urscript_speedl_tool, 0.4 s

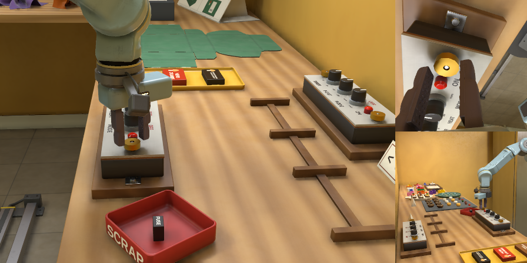R -104 311 648, 0 100 0, -81 0 -59, 31. Camera 398, 1 42 91, 100 -3 0

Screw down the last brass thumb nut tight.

speedl(in_tool([0.009, 0.001, 0.014, 0.00, 0.00, -0.54]), a=5)
rq_move(146)
